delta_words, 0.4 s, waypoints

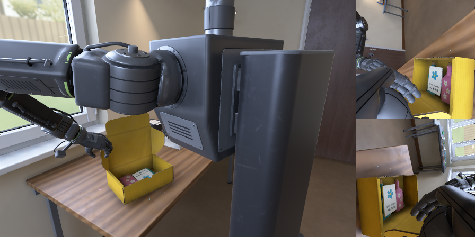R -39 355 909, -52 81 28, -44 3 -90, 34, tips 13 16 104, 17 62 105, 3 63 105, -10 63 102, -23 65 92. L -302 356 706, -13 83 54, -98 -3 -20, 31, tips 13 -18 104, 17 -61 105, 3 -62 105, -10 -64 102, -23 -65 92. Base. Camera 552, 0 29 96, 100 1 0

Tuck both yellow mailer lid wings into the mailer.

R left 45 down 8 away 15 tipnear 2 ccw 6 tipright 5 open 1t500499501i500500501m500500501r500500500l500500500 L left 3 down 8 away 43 tipnear 3 cw 3 open 2t500501500i500499500m500500500r500500500l500499500 B500500500
